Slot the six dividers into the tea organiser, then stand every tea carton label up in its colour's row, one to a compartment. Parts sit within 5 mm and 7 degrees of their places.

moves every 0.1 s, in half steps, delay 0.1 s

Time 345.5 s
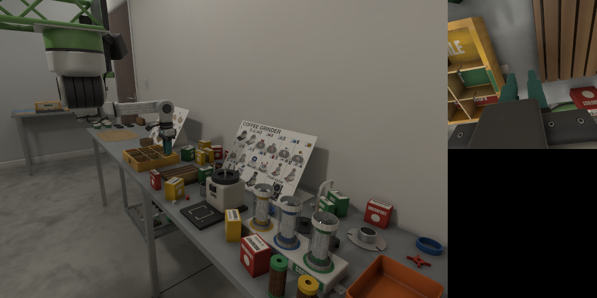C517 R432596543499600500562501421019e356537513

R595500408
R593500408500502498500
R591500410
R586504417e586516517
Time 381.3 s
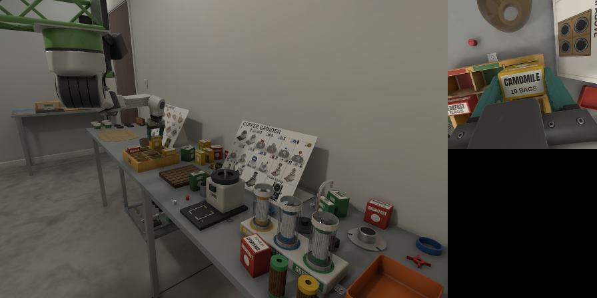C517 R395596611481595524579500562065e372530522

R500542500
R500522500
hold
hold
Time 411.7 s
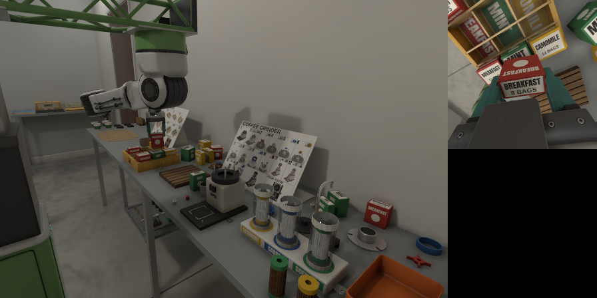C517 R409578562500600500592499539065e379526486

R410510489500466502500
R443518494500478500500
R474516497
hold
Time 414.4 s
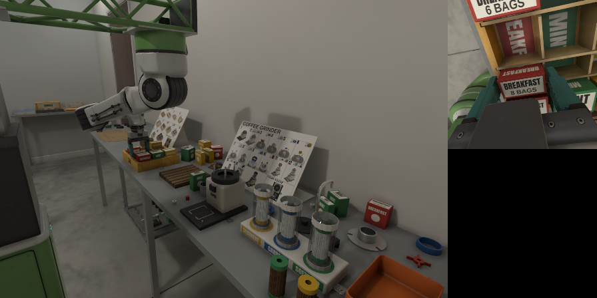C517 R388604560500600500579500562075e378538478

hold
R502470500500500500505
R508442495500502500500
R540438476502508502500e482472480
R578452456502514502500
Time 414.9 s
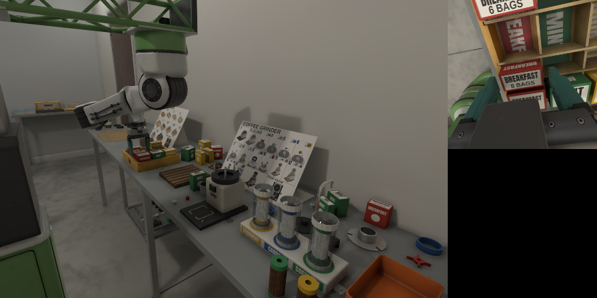C517 R389598560500600500579500561080e377536478

R605466441504520502500
R614478436504522504500
R618484432504522502500e497506486
R620486432502522502500e500502498
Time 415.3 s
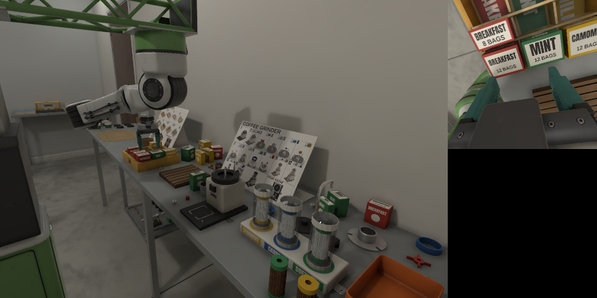C517 R408590549498600504586500551080e374535472

R620484434504522502500e505504510
R622484433504524502500e512508523
R620486434502524502500e518512536
R620484434504524500500e525510548
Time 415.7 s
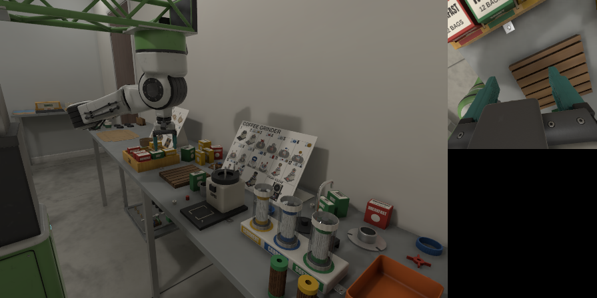C517 R433587534497600508593500536080e375535473

R620484434504522500500e534506563
R620484434504522500500e541476584
R620486434504522502500e557470603
R618484434504522502500e572458615
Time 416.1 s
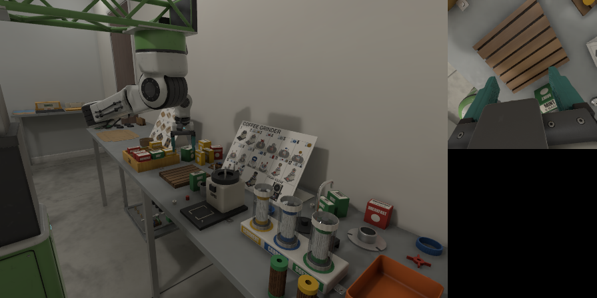C517 R458584520498599512598500520080e382535487

R620484436504522500500e596468619
R618484434504524500500e619458621
R620484434504524500500e644462616
R620482434504522500500e667470602
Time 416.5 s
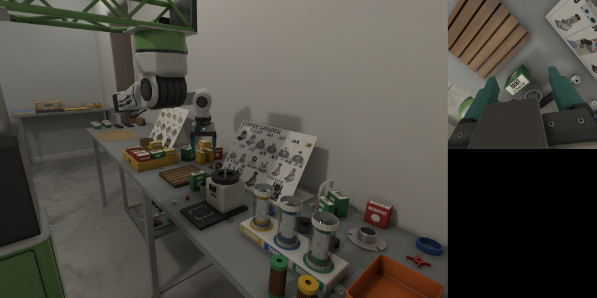C517 R483580506499599515600500504080e402527512

R620484434504522498500e677486579
R620484434504524498500e683494556
R618484434506524499500e687482539
R620484434506522499500e687474519
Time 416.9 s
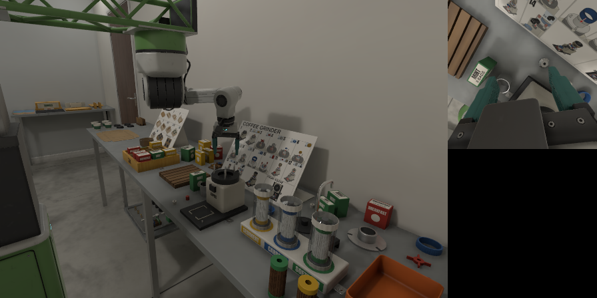C517 R508577492502598519599500487080e440523529

R620488434504522498500e677456498
R620490434504524498500e663456484
R620490432504524498500e655468466
R622490431504524498500
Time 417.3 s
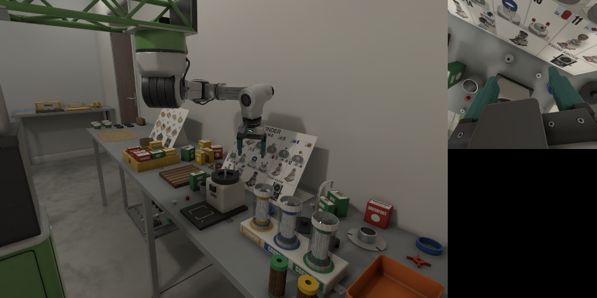C517 R533574478506597522596501471080e478515529

R622488433506522495500
R620488434506522495500e617488442
R620490434504524496500e606488433
R620490434504524498500e598488432
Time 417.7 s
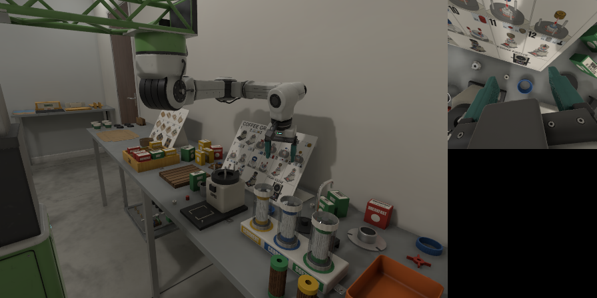C517 R558572463511596524590500456080e506512517

R620492434504522498500e591494427
R622496433504524496500e583498423
R622498433503524494500e576494418
R620510434506524495500e572500412
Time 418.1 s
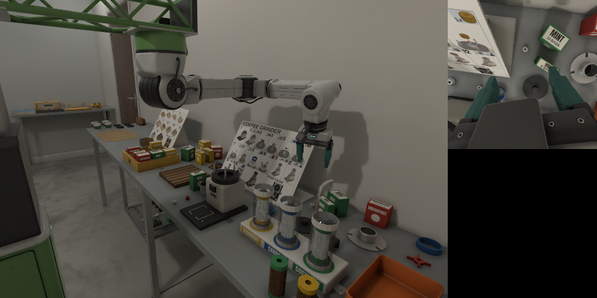C517 R584571448517596524581500441080e526510501

R620520436506522495500e565518407
R620528438503522494500
R617542440503522494500
R611550449504520496500
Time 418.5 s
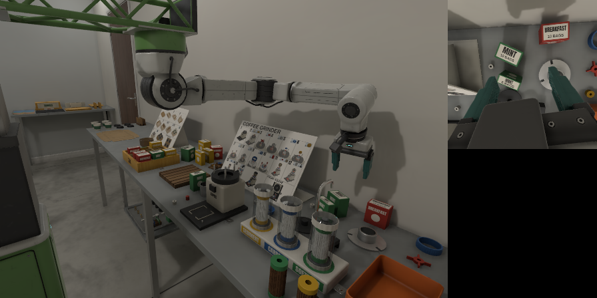C517 R609574433523594524571500429080e540513481

R603564484502514496500
R591574525500508496500
R571564545500504498500
R548544539
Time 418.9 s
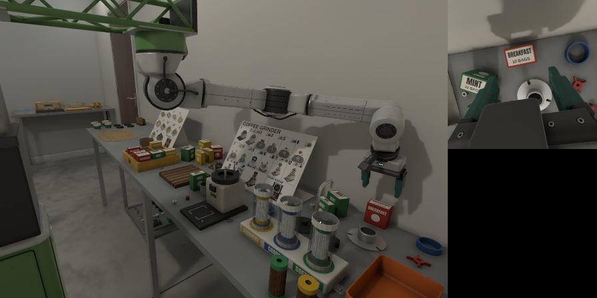C517 R630587429527594522563500422080e546521462

R525522526
R508510515502500498500
hold
hold
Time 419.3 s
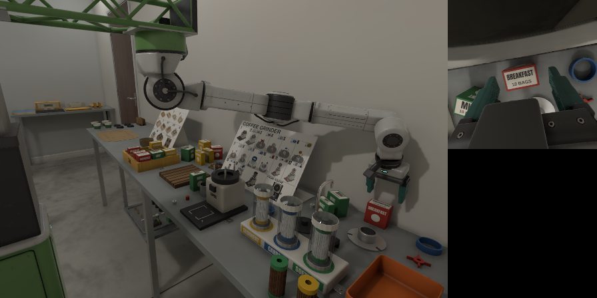C517 R637593433528594522562500422080e547524456

hold
hold
R494522503500496500500
R488546503500492500500e498518496
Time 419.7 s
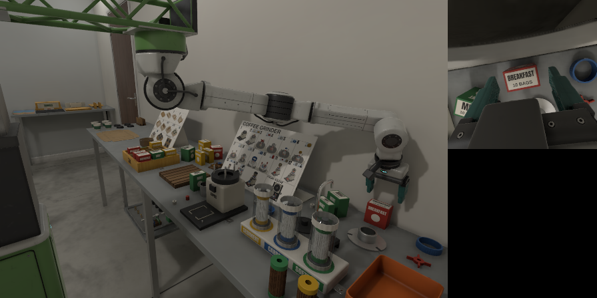C517 R637593434528593523562500422080e547524457

R490556503e499522490
R496548500
R498532500
hold
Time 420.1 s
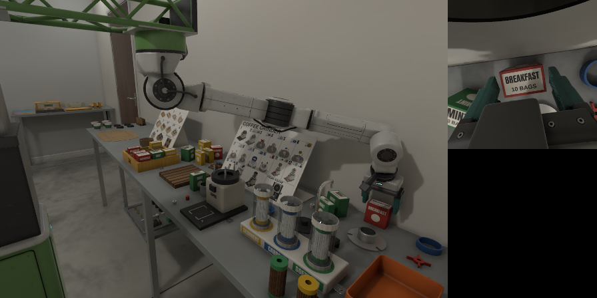C517 R635604434527593523565500424080e547528455

hold
R500498500500498500483
hold
R500498500500500500500
hold
